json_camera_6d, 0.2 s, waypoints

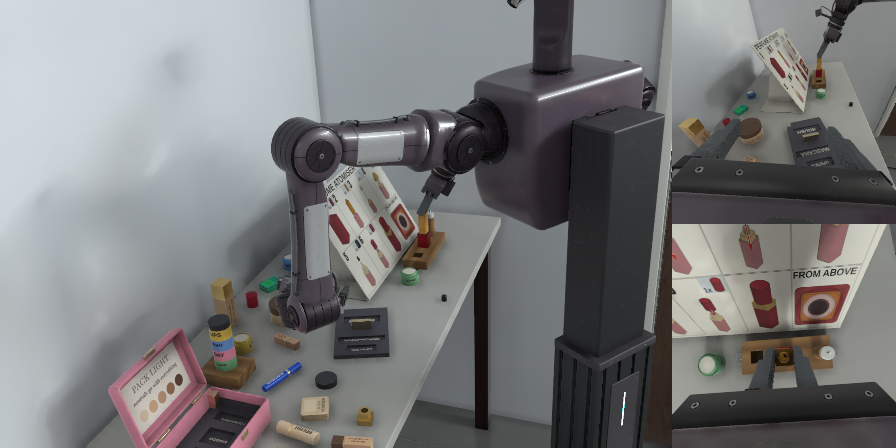R 243 -42 2039, -34 76 55, 39 -42 82, 23. L -38 128 1546, 17 -12 98, 97 22 -14, 110. Base. Camera 971, -9 -91 -42
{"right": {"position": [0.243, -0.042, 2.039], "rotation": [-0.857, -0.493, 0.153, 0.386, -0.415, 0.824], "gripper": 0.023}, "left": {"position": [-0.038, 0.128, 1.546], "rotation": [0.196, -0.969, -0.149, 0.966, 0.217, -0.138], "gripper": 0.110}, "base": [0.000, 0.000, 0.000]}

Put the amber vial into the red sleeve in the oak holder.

{"right": {"position": [0.244, -0.030, 2.045], "rotation": [-0.857, -0.492, 0.155, 0.387, -0.415, 0.823], "gripper": 0.000}, "left": {"position": [-0.038, 0.128, 1.545], "rotation": [0.198, -0.969, -0.149, 0.966, 0.218, -0.138], "gripper": 0.110}, "base": [0.000, 0.000, 0.000]}
